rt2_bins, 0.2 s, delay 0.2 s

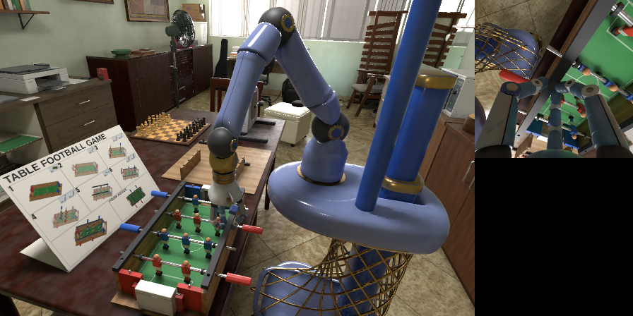R 307 281 110, -5 0 -100, 100 3 -5, 9, tips 0 -19 146, 7 7 142, -6 8 142. Base. Camera 131 840 620, 23 -86 -45, -96 -27 3

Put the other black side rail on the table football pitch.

0 128 128 125 128 128 128 255 128 128 128 128 128 128 127 128 129 128 128 128
